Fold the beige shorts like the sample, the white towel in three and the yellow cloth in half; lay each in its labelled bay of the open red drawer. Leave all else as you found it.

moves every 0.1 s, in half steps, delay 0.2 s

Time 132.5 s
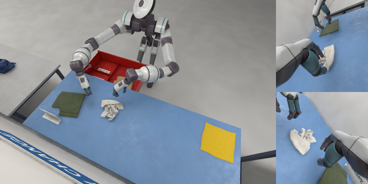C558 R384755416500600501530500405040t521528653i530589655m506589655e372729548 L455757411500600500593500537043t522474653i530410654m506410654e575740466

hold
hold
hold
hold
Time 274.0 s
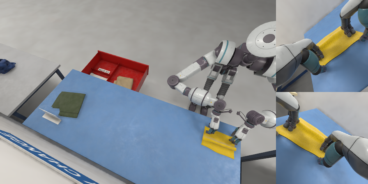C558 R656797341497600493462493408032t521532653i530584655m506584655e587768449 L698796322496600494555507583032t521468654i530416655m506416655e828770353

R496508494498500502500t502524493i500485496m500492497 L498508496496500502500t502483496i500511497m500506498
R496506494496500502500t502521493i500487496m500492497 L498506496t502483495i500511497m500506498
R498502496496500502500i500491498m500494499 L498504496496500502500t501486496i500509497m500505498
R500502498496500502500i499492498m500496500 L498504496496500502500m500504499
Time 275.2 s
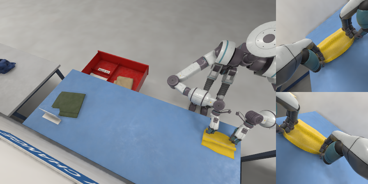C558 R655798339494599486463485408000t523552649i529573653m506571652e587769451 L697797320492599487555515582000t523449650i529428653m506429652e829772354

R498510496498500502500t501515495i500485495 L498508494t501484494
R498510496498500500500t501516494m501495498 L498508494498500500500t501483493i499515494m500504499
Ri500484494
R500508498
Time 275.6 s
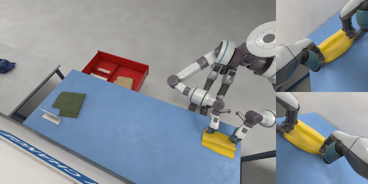C558 R655797339493598484463482409000t523552650i530573654m506570652e587769451 L697797320490598485554518582000t523448650i530428653m506432652e830773355

R500508498 Li500516494
hold
hold
Rm500495498
Lm500503499
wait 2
R500496498t501516493 L500496496t502482493
R500480496502500500500 L500480496502498498500
R500458496504500500500 L498458496504498498500i500516494
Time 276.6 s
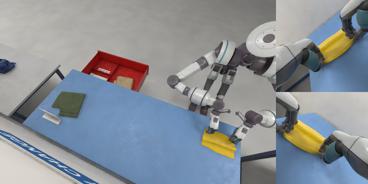C558 R655797339494598484463482409000t523552650i531572654m506570653e587770452 L697797319490598485554518582000t522449650i529429654m506433652e830773355

R500442496i498484494 L498442496504500498500i500517494
R496434494504500498500e494470472 L496434494504500498500m500504499
R494434490t501517493m500495498e494466470 L494434488
R492436484504502498500 L492436486504500498500t502481493
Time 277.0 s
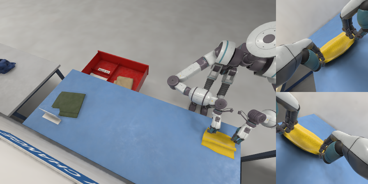C558 R655787338494599486463485409000t523552650i530572654m506569652e586766447 L696786318491599487554515583000t522449651i529429654m506433652e827769351

R492438484i500483494 L494438484504500496500i500517493m501504498e476466472
R494438484504500500500 L494438484e476464472
R494436486504498500500 L492436484502500498500t502480492i500518493m501505498e476466474
R494438486504500498500t502518493 L492438486504500498500m500505498
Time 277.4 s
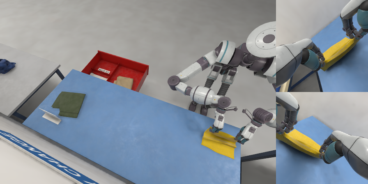C558 R653773335495599488462487408000t523552650i530572654m506569652e586759441 L695773315493599489554513583000t523448651i530429654m506433653e822762346

R492436484504500498500 L492436484504500498500
R492436484m500495498 L492438484
R492438482502500500500 L492438484502500498500
R492438482502500500500t501519492i499483493e502466470 L492438482
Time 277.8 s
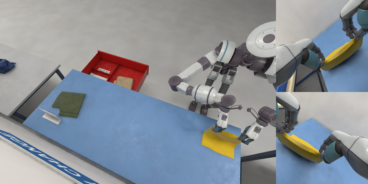C558 R652760332496599491462490408000t523552651i530572654m506568652e586753435 L693760312494599492554510583000t523448651i531429654m506433653e816756341

R492438482m501495498e500462472 L492438482
R490438482502500498500e502462474 L490438484
R492438484 L492438482502500498500
R492438482 L492438482
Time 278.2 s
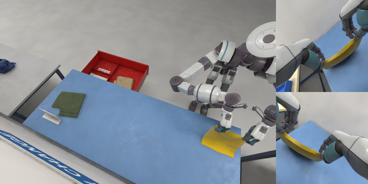C558 R650749328496600492462491408000t523552651i531572654m506568652e586748430 L692749309495600492554509583000t523448651i531429654m506433653e812752338

R492440482502500500500 L492440482e476460482
R490438482 L490438482
R492438484 L492440482
R494450488e504464482 L494450486502500500500
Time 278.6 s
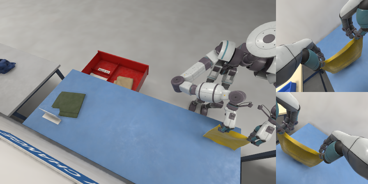C558 R648736325497600493462493408000t523552651i531572654m506568653e588741424 L690736306496600493554508584000t523448651i531429654m506433653e806744334

R496464490e496460492 L494464492
R498482494500500500500e494470498 L498480494
L500494498
hold
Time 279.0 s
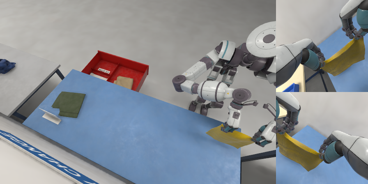C558 R647727322497600494462493408000t523552651i531572654m506568653e588731421 L689726303496600494554507584000t523448651i531429654m506433653e801737331

hold
hold
hold
hold
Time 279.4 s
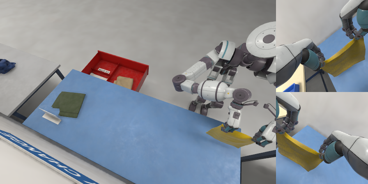C558 R647726322497600494462493408000t523552651i531572654m506568653e588731421 L689726303496600494554507584000t523448651i531429654m506433653e801737331

hold
hold
hold
hold
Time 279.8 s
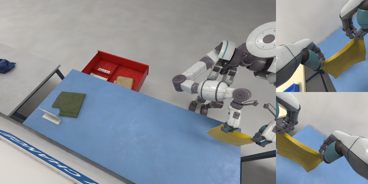C558 R647726322497600493462493408000t523552651i531572654m506568653e588731421 L689726303496600494554507584000t523448651i531429654m506433653e802737331

hold
hold
hold
hold
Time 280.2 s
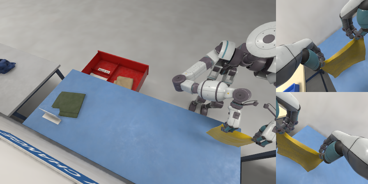C558 R647726322497600493462493408000t523552651i531572654m506568653e588731421 L689726303496600494554507584000t523448651i531429654m506433653e802737331

hold
hold
hold
hold
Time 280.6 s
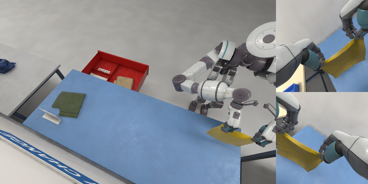C558 R647726322497600493462493408000t523552651i531571654m506568653e588731421 L689726303496600494554507584000t523448651i531429654m506433653e802737331

hold
hold
hold
hold
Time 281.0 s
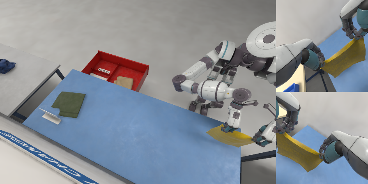C558 R647726322497600493462493408000t523552651i531571654m506568653e588731421 L689726303496600494554507584000t523448651i531429654m506433653e802737331

hold
hold
hold
hold
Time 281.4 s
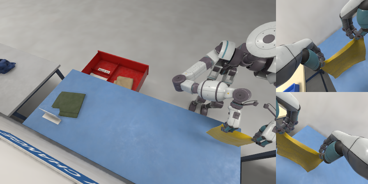C558 R647726322497600493462493408000t523552651i531571654m506568653e588731421 L689726303496600494554507584000t523448651i531429654m506433653e802737331

hold
hold
hold
hold
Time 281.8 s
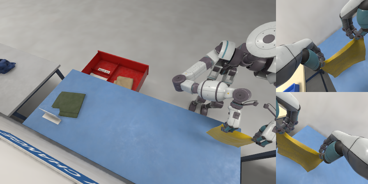C558 R647726322497600493462493408000t523552651i531571654m506568653e588731421 L689726303496600494554507584000t523448651i531429654m506433653e802737331

hold
B499498500
B499496500
B498494500
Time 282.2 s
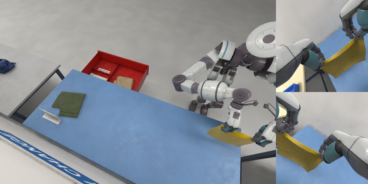C558 R647727322497600494462493408000t523552651i531571654m506568653e588731421 L689726303496600494554507584000t523448651i531429654m506433653e801737331

B497493500
B496490500
B495488500
B495486500
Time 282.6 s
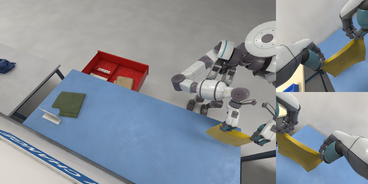C558 R645727324497600494462493408000t523552651i531571654m506568653e585731423 L686726305496600494554507584000t523448651i531429654m506433653e799738333

B494484500
B493482500
B492480500
B492479500
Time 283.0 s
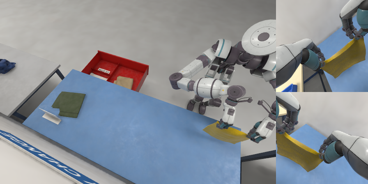C558 R641727329497600494462493408000t523552651i531571654m506568653e582731426 L682726309496600494554507584000t523448651i531429654m506433653e796737337

B491477500
B490475500
B489473499
R498498502 B489471499
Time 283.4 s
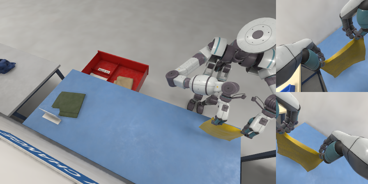C558 R633727337497600494462493408000t523552651i531571654m506568653e573731435 L674726317496600494554507584000t523448651i531429654m506433653e787738345

B489470500
B488469500
B487467500
B487466500
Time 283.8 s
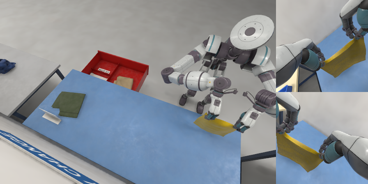C558 R623726346497600493462493408000t523552651i531571654m506568653e563731445 L664726327496600494554507584000t523448651i531429654m506433653e777737355

B486465500
B486463500
B485462500
B485461500
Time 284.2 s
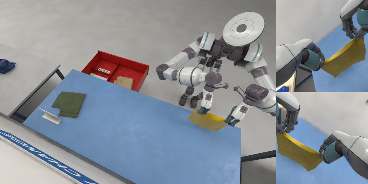C558 R611726357497600494462493408000t523552651i531571654m506568653e552731456 L653726338496600494555507584000t523448651i531429654m506433653e766738366

B485461499
B485460499
B484459500
B484459500
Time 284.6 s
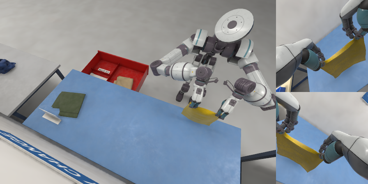C558 R599726370497600493462493408000t523552651i531571654m506568653e539731468 L640726350496600494555507583000t523448651i531429654m506433653e753737378

B484458500
B484458500
B483458500
B483458500
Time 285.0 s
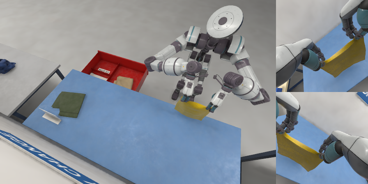C558 R585726383497600493462493408000t523552651i531571654m506568653e526731481 L627726363496600494555507583000t523448651i531429654m506433653e740737391

B483457499
B484457500
B484458500
B484458500
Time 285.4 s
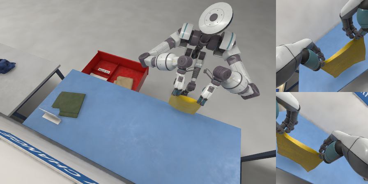C558 R571726396497600493462493408000t523552651i531571654m506568653e512731495 L613726377496600494555507583000t523448651i531429654m506433653e726738405

B484458499
B484459500
B484460500
B484460500
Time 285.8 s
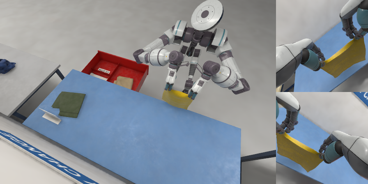C558 R560726408497600494462493408000t523552651i531571654m506568653e502731505 L601726388496600494555507583000t523448651i531429654m506433653e716738414

B485461500
B485462500
B486463499
B486464499
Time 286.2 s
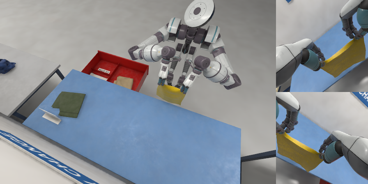C558 R545726422497600493462493408000t523552651i531571654m506568653e486731521 L587726402496600494555507583000t523448651i531429654m506433653e700737430

B487465500
B487467500
B487468500
B488469500
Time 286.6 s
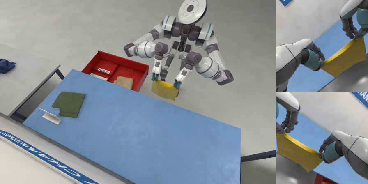C558 R534726433497600493462493408000t523552651i531571654m506568653e475731532 L576726414496600494555507583000t523448651i531429654m506433653e689737441

B489471500
B490472500
B490474500
B490476500
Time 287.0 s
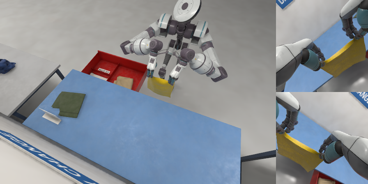C558 R524726443497600493462493408000t523552651i531571654m506568653e466731541 L566726423496600494555507583000t523448651i531429654m506433653e679737450

B491478500
B492479500
B493481500
B493483499
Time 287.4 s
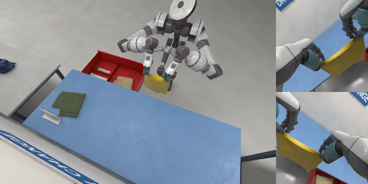C558 R518726449497600493462493408000t523552651i531571654m506568653e460731547 L560726429496600494555507583000t523448651i531429654m506433653e673737456

B494485499
B495487500
B496489501
B497491500
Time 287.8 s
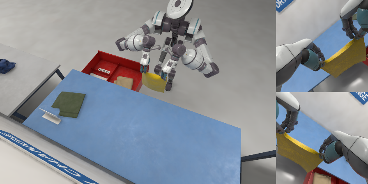C558 R512726455497600493461493408000t523552651i531571654m506568653e453731554 L554726435496600494555507583000t523448651i531429654m506433653e667737462

B498493500
B498496500
hold
B499499500
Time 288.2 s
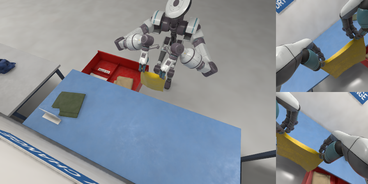C558 R510726457497600493462493408000t523552651i531571654m506568653e451731556 L551726437496600494555507583000t523448651i531429654m506433653e664737465

B500498500
B499496500
B498494500
B497492500
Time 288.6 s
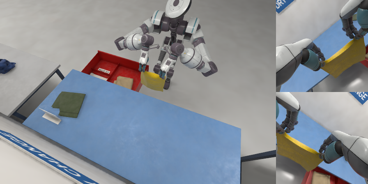C558 R510726457497600493462493408000t523552651i531571654m506568653e451731556 L552726438496600494555507583000t523448651i531429654m506433653e664737465

B497491500
B496489500
B495487500
B495485500
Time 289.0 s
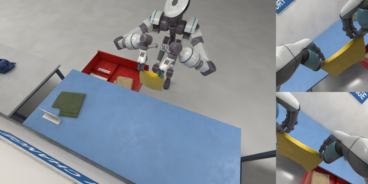C558 R507726460497600493462493408000t523552651i531571654m506568653e448731559 L548726441496600494555507583000t523448651i531429654m506433653e661737468

B494483500
B494481500
B493479500
B492478500
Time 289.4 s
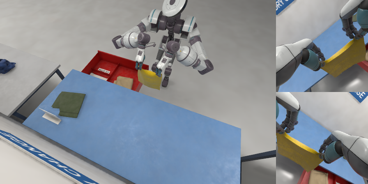C558 R501726465497600494462493408000t523552651i531571654m506568653e442731564 L543726445496600494555507583000t523448651i531429654m506433653e656738473

B491477500
B491475500
B491473500
B491471500
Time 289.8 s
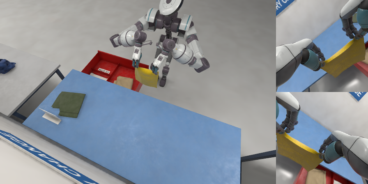C558 R494726472497600494462493408000t523552651i531571654m506568653e435731571 L535726453496600494555507583000t523448651i531429654m506433653e648737480

B490470500
B489469500
B489468501
B488467501
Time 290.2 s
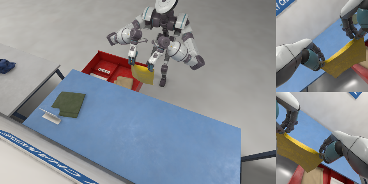C558 R484726481497600494462493408000t523552651i531571654m506568653e425731580 L525726461496600494555507583000t523448651i531429654m506433653e638738489

B488465500
B487464500
B487463500
B487462500
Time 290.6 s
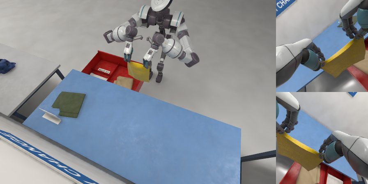C558 R475726490497600494462493408000t523552651i531571654m506568653e417731587 L516726470496600494555507583000t523448651i531429654m506433653e630738496

B487461500
B486461500
B486460500
B486459500
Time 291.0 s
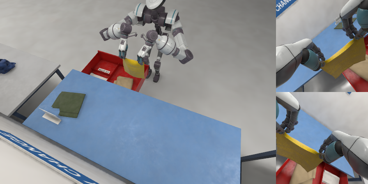C558 R460726503497600494462493408000t523552651i531571654m506568653e401731601 L502726483496600494555507583000t523448651i531429654m506433653e615738511

B486458501
B486458501
B485458500
B485458500
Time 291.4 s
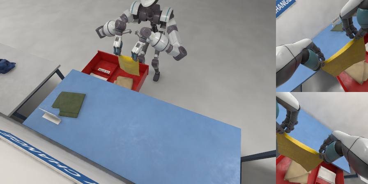C558 R447726515497600493462493408000t523552651i531571654m506568653e388731613 L489726495496600494555507583000t523448651i531429654m506433653e602738523

B485458500
B485457500
B485457500
B486457500
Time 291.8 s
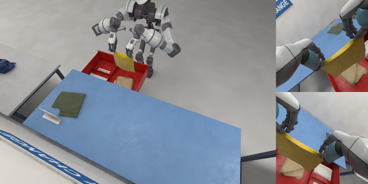C558 R433726528497600493462493408000t523552651i531571654m506568653e374731626 L475726508496600494555507583000t523448651i531429654m506433653e588737536

B486458500
B485458501
B485458501
B486459500
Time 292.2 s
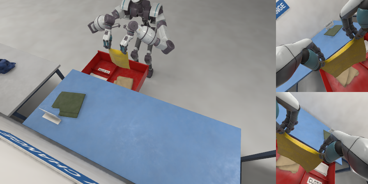C558 R419726540497600494462493408000t523552651i531571654m506568653e360731639 L461726521496600494555507583000t523448651i531429654m506433653e574737549

B486459500
B486460500
B486461500
B487462500
